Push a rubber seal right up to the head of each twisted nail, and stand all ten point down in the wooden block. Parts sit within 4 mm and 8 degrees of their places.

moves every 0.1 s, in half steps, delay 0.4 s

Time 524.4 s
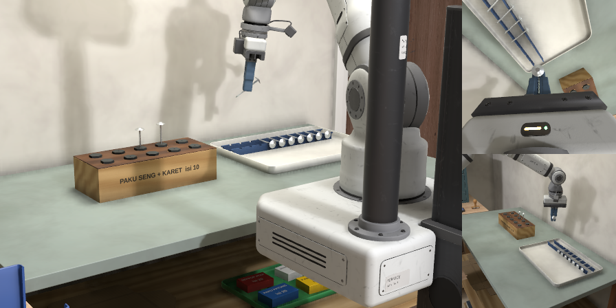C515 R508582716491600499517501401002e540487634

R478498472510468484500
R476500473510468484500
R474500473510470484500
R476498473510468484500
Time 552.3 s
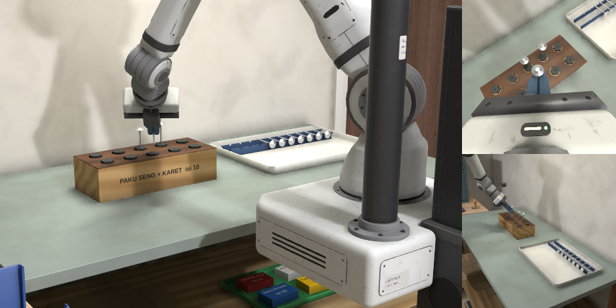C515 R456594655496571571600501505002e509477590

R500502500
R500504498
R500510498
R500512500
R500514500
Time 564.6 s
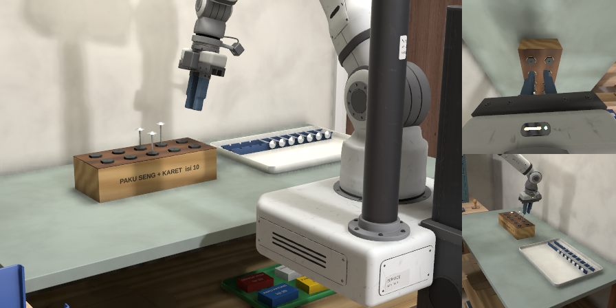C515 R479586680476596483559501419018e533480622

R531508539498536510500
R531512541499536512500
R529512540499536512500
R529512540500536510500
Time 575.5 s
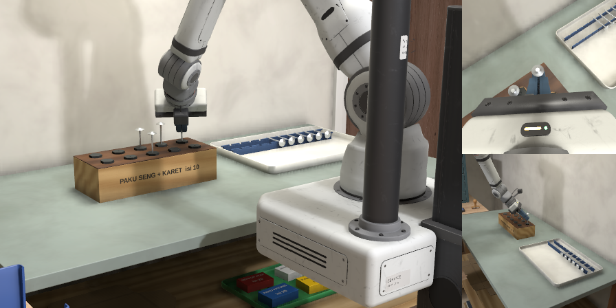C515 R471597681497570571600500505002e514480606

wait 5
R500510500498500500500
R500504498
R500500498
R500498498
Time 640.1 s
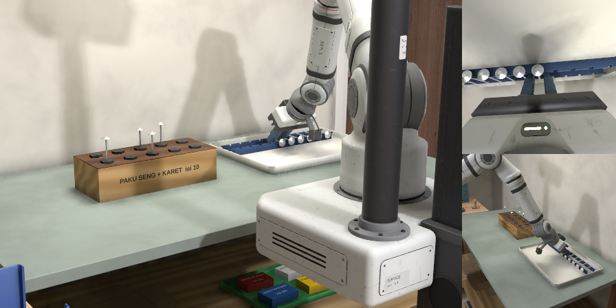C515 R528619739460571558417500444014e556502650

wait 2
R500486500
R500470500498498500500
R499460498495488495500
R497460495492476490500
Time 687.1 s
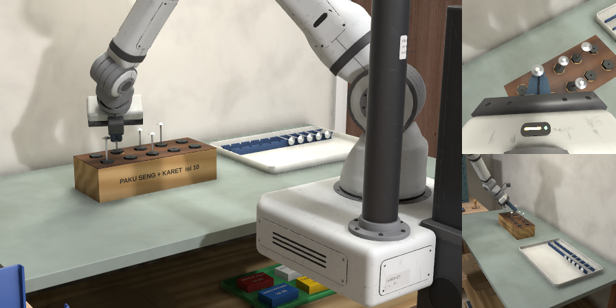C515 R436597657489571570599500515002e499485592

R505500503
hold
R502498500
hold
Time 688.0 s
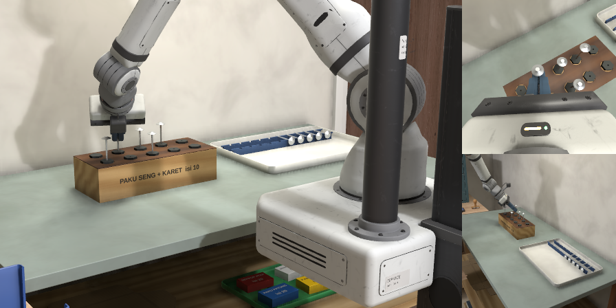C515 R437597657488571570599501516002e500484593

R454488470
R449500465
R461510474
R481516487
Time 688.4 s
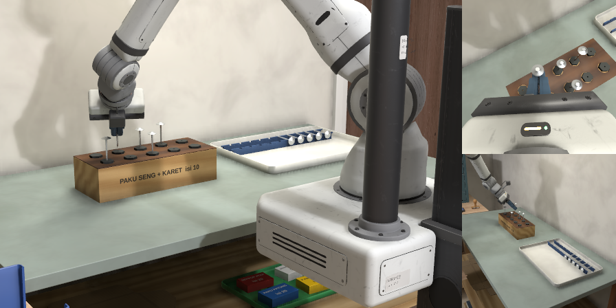C515 R435593656488571570599501516002e501483591

R495512497
hold
hold
hold
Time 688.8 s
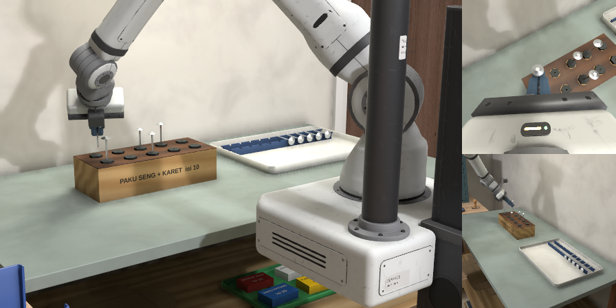C515 R426593650489571570599500516002e496487588

R502502500502500500500
R502504499
R502508499
R502512500
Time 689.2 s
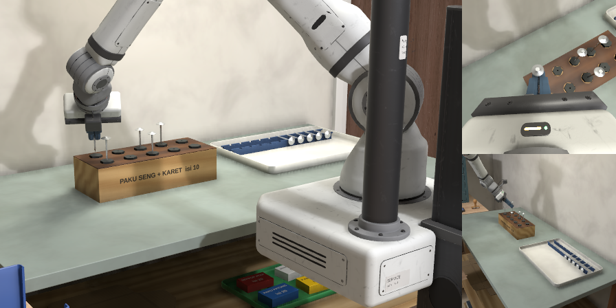C515 R426594650488571569599501516002e496487588

R500514500
R498514500
R500514500498500500500
R500514502
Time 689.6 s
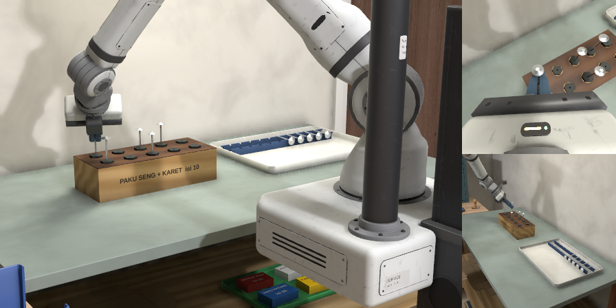C515 R426596649488570570599501516002e495488588

hold
R500516502
hold
hold
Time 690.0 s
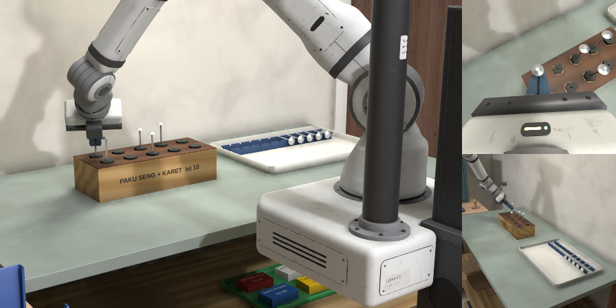C515 R426598649488570570599501516002e494489589

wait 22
R500506500
R500500500498500500513
R502498500500500500500
hold
hold
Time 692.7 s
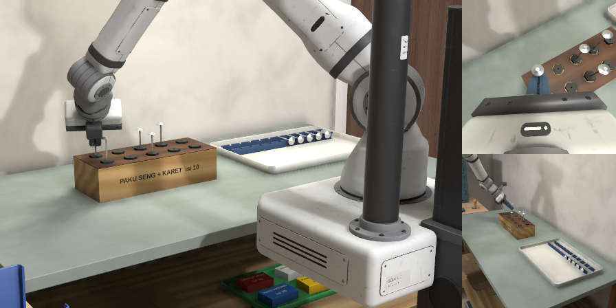C515 R426598649488570570599501516002e494489589

R500498498
R501490488
R503478478500500500485
R505468470498500500500
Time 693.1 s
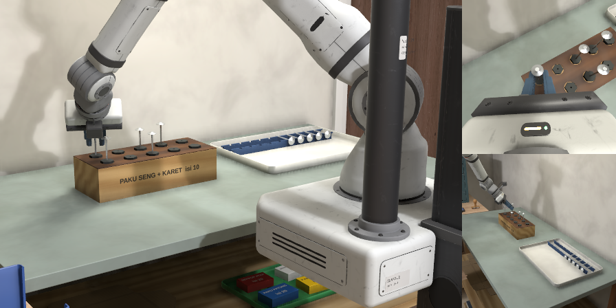C515 R426597650488570570599501516015e494488588

R506464468494500499500
R506470477483500496500
R503476486470500495500
R501478496467502494500
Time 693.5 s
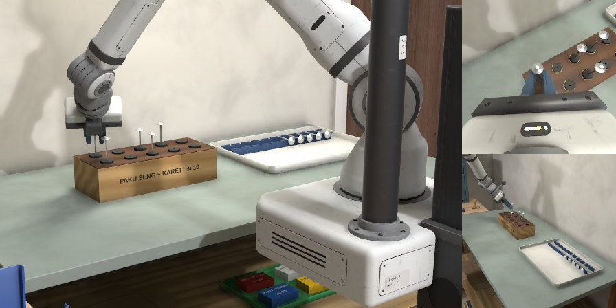C515 R427594646488570570599501516015e496485586

R498478500465502493500
R497484503464500495500
R498488510464500495500
R498496516465500493500
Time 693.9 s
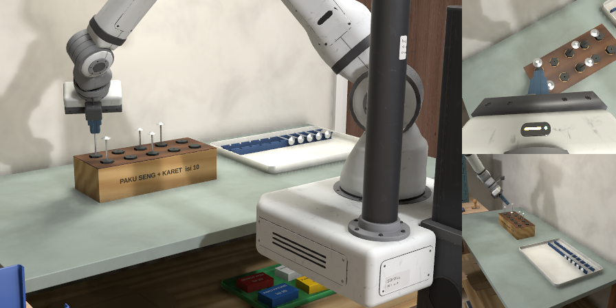C515 R428588642491581559599500515000e502481586

R498502518465500493500
R496506517464500495500
R496504517464500495500
R496504516466500496500
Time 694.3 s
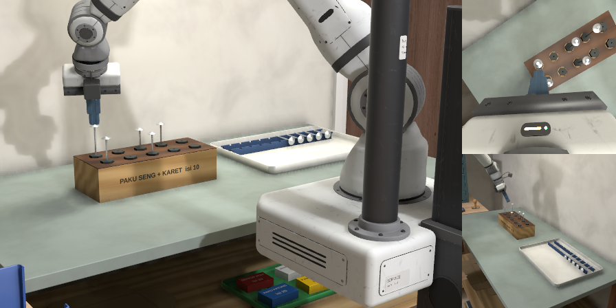C515 R427584644495593536599500515000e503482592

R497504514472498497500
R500502508484498498500
hold
hold
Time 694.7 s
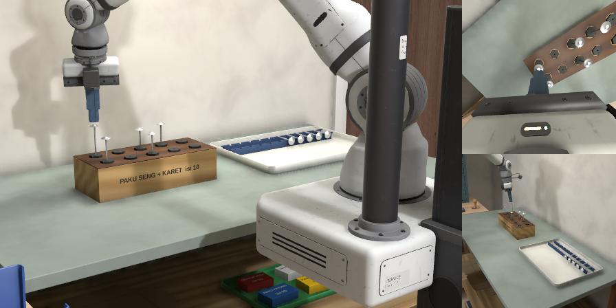C515 R426585647499599510599500515000e500488602

hold
hold
hold
R499504498
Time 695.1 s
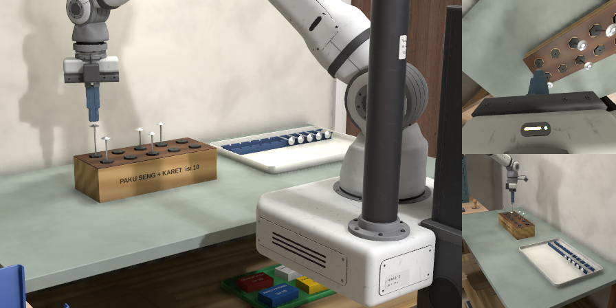C515 R426586649500600500599500516000e500490605

R497510497500502498500
R498518500
R500522500500500500500
R502526500
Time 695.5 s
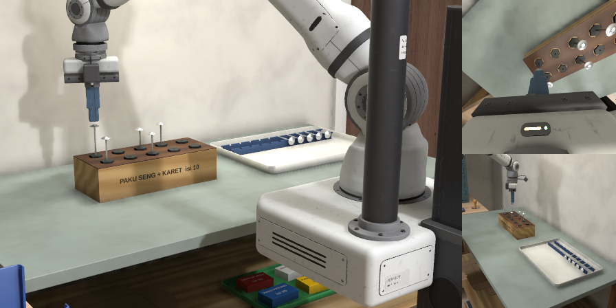C515 R426586649500600500599500516000e499490605

R500536500
R500540502
R500544500
R500546500
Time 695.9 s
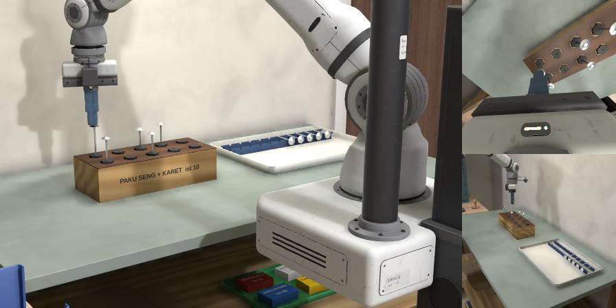C515 R426588649500600500599500515000e498491605

R500548500
R500550500
R502550500
R502550500
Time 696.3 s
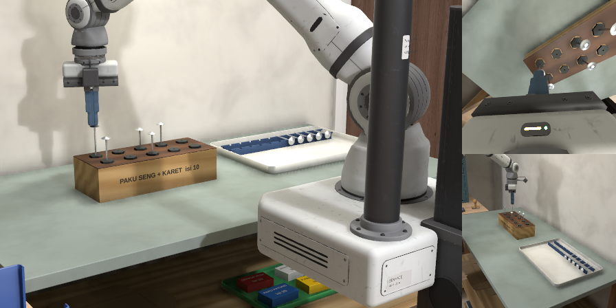C515 R426588649499600501599501515000e498492605

R502550500
R500552500
R500552500
R502552500
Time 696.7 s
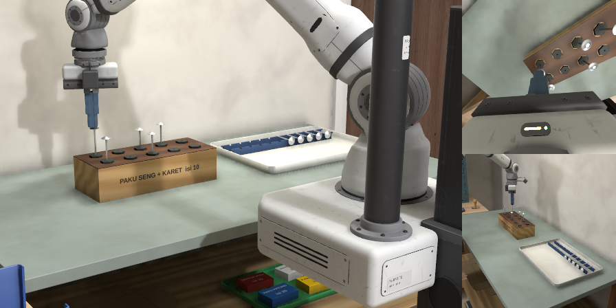C515 R426589649499600501599501515000e498492605

R502552500
hold
hold
hold
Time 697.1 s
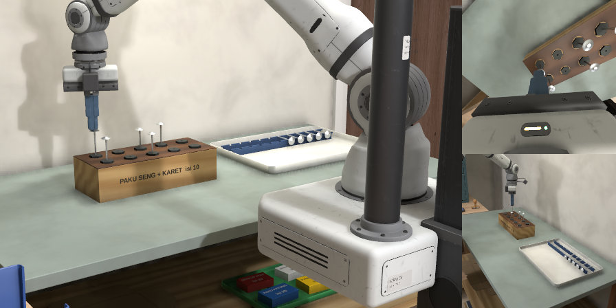C515 R426590649499600501599501515000e497493605

hold
hold
hold
R500524502
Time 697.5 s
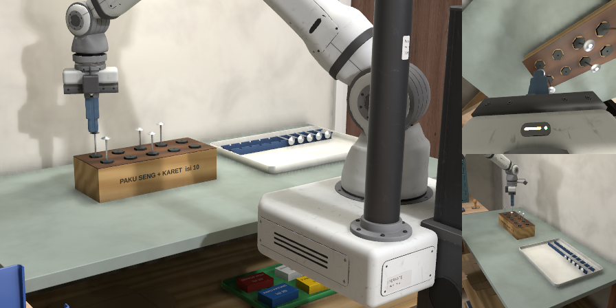C515 R426591649499600501599500515000e497493605

R501506502499502498518
R507482506496512499500
R517460513494522500500
R533460523491530502500
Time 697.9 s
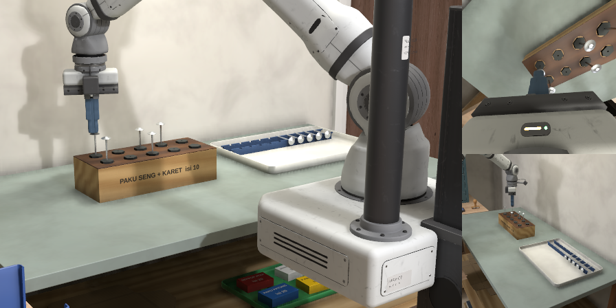C515 R426592649500600500599500515000e497493605

R546480532489534501500
R550498539489536501500
R552500540489536501500
R550498539491536502500
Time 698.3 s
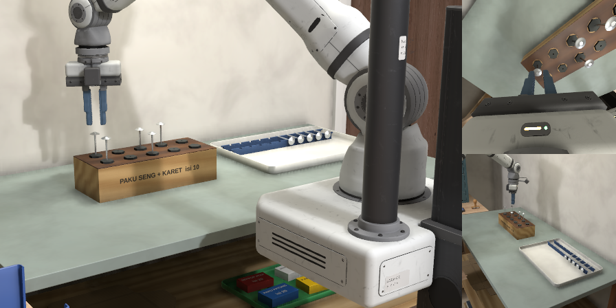C515 R429586651500600496600500501018e501490607

R550500539491536502500
R550502539491534502500
R550500539491534504500
R550498539490536506500
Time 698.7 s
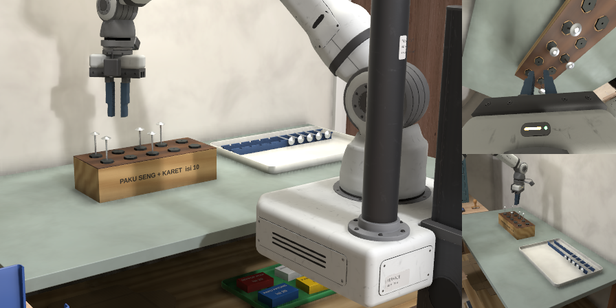C515 R440585660496599489597501474018e508488612

R549498541492536506500
R549500541493534504500
R548500539491534504500
R547500541492536506500
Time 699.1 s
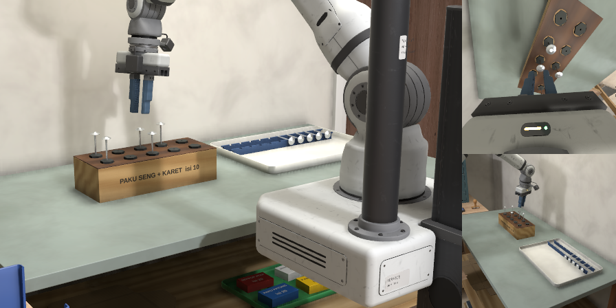C515 R451585669490598483586501449018e515486618

R549500541494536509500
R549502541496536509500
R547502543494536507500
R547504543494534507500
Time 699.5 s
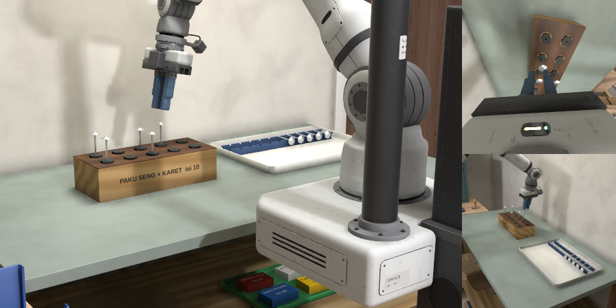C515 R462585678481596481570500428018e522485622

R547506543496534509500
R549506543498536510500
R549508543498536510500
R547510545498534510500
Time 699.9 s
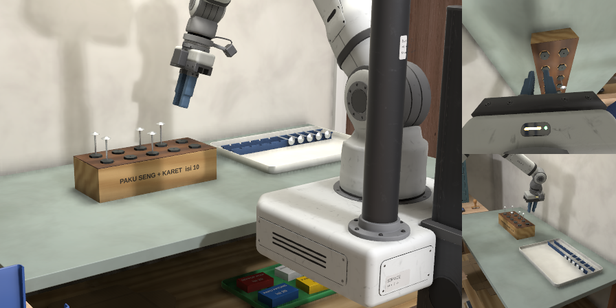C515 R472586687470594484548500412018e529484626

R547514543498534510500
R549514543500536510500
R548512545500536510500
R548512545500536510500
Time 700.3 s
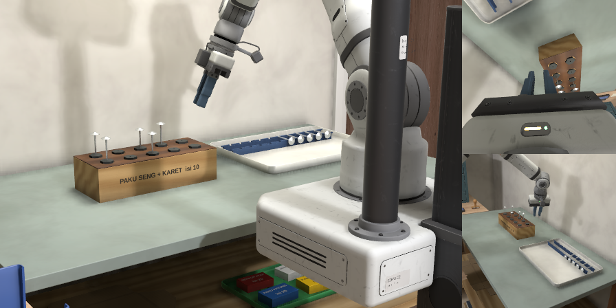C515 R483587697459591491524501403018e537484629

R548512545500536510500
R548512545502536509500
R548512545504534509500
R548514545504534509500
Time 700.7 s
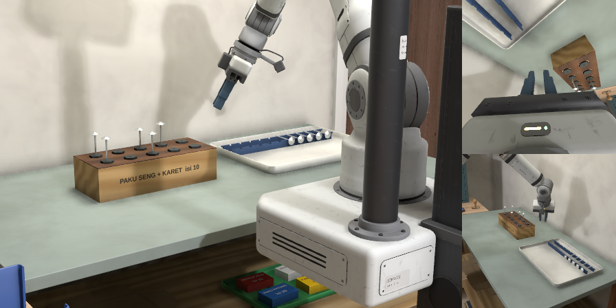C515 R493590706451587502497500400018e543485632

R550514546504536509500
R550512546504536509500
R552512546504536509500
R552512548506536510500
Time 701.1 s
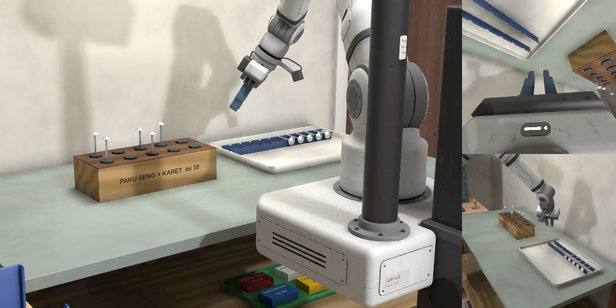C515 R504593716447583517471501404018e549486635

R552512548506536508500
R552512546507534506500
R552512546509534506500
R553516544508536508500
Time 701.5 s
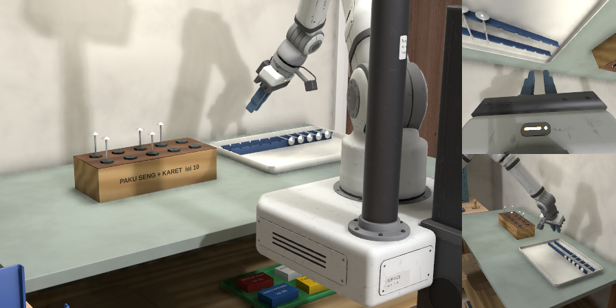C515 R515596727448579533446500416018e554488638

R549524541506536508500
R542540537505526505500
R533552531505518503500
R522550518
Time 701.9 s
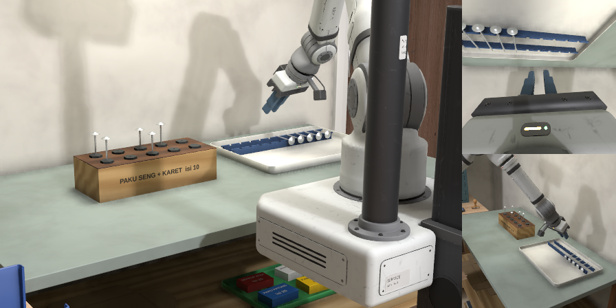C515 R527599736455574550426501433018e558490640

R509538506
R501520502
hold
hold
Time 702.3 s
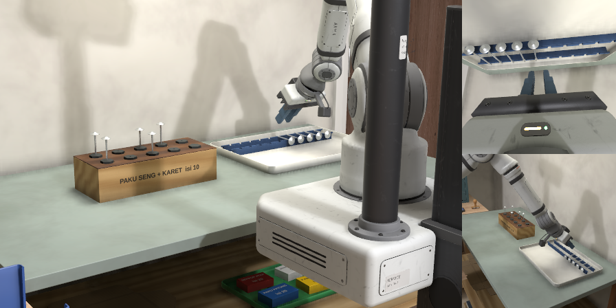C515 R534609743461571558417500444018e560497646

R500498498
R500502498
R500518500
R498534500
R498534500
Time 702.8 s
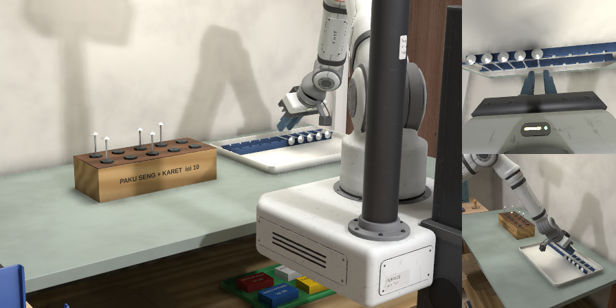C515 R534611743461571559417500444018e560499648

R498524500
R500514500
R500510500
hold
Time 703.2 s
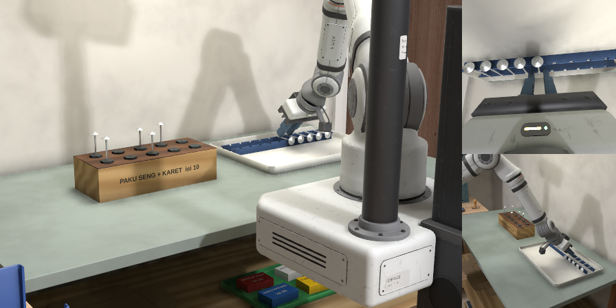C515 R534617743461571559417500444018e560503650

hold
hold
R500498500500500500482
hold
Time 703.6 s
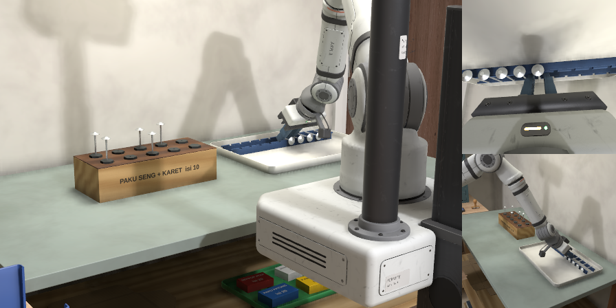C515 R534619743461571559417500444018e559504651

hold
hold
hold
hold
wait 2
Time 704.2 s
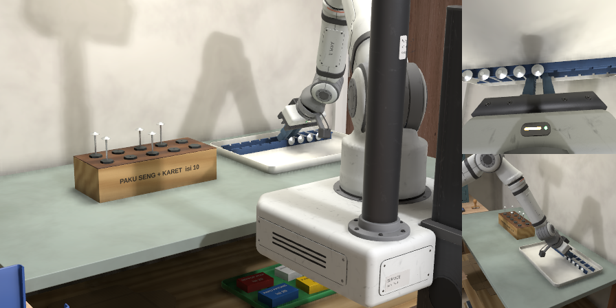C515 R534619743461571559417500444004e559504651

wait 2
R500486498
R500470498498498500500
R499460498495486495500
R497458495490476489500
R499456496487470486500
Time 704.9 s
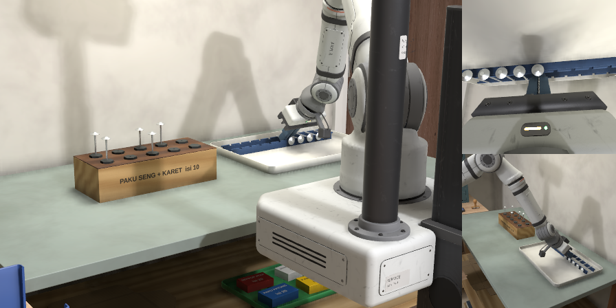C515 R534619743461571559417500444002e560503651

R500454494487468486500
R502454492487468486500
R502454492487468484500
R502454492487468484500
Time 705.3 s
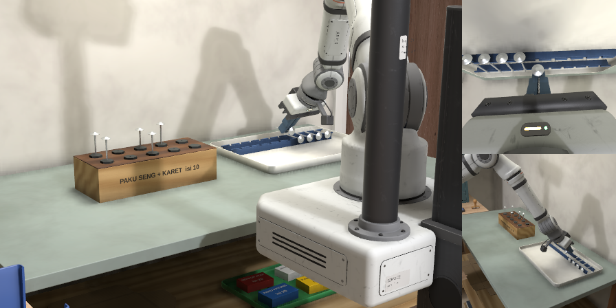C515 R533610742458576550424501435002e560499648

R500452492487466484500
R500452490490466483500
R497454489492468482500
R491456485494468482500
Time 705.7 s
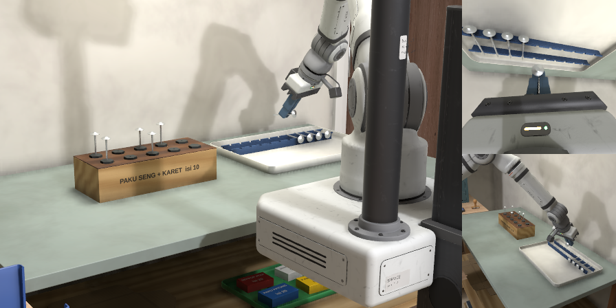C515 R534600741457584532442502418002e561497646

R486458480494468482500
R480462472494468482500
R477470469494468482500
R471480466495466480500
